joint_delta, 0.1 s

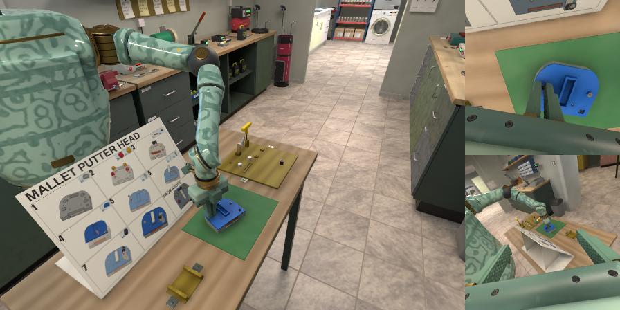R joints 4 59 27 120 -77 92 -64, 347 -283 432, 23 94 -26, 95 -28 -14, 110. L joints 88 40 -127 84 -106 58 -151, 464 292 34, 1 1 -100, 2 100 1, 7. Torso joints 447. Base. Camera 939 -11 622, -64 53 -56, 65 76 -1

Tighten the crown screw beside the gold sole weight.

L505495490496514494347499
